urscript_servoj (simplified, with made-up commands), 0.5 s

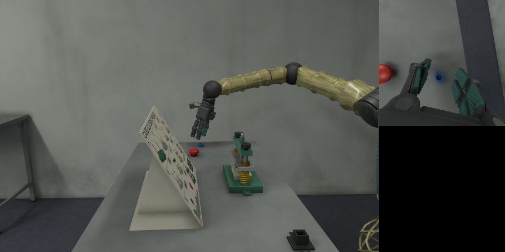R joints 148 76 28 103 85 72 56, 693 -642 67, 26 -17 -95, -56 -83 0, 58. Torso joints 456. Camera 946 785 439, -14 -96 -22, -99 15 -2
servoj([2.5798, 1.3322, 0.4840, 1.7947, 1.4846, 1.2567, 0.9846])
rq_move(122)
set_torso([0.456])

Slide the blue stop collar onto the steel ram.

servoj([2.5314, 1.3318, 0.4653, 1.7994, 1.4577, 1.1979, 1.0152])
rq_move(147)
